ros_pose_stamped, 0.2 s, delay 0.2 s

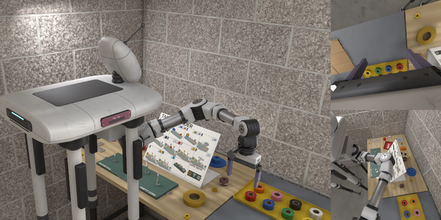R 386 -513 265, 0 0 -100, -2 100 0, 110. Base. Camera -683 -1043 996, 69 62 -36, 68 -73 3
pose: {position: {x: 0.3858, y: -0.5130, z: 0.2647}, orientation: {x: 0.008, y: -1.000, z: 0.001, w: 0.000}}
gripper: {position: 0.1100}
base: {forward: 0.0000, left: 0.0000, turn_left: 0.000}

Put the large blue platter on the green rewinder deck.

pose: {position: {x: 0.4300, y: -0.4476, z: 0.2951}, orientation: {x: 0.091, y: -0.996, z: 0.005, w: 0.000}}
gripper: {position: 0.0745}
base: {forward: -0.0001, left: -0.0001, turn_left: 0.000}
